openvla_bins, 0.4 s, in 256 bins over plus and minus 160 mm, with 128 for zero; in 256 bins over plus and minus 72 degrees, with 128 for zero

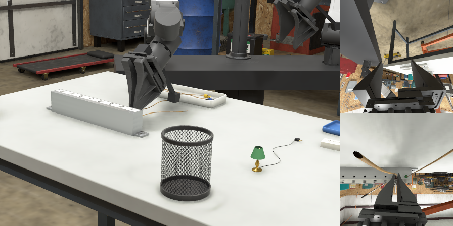R -76 -4 1223, -48 72 -50, 79 12 -59, 8. L 350 -209 1657, -64 76 12, 33 41 -85, 75. Camera 389, 3 -95 -30

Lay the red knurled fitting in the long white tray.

131 126 130 131 127 126 11 128 128 128 128 128 128 255
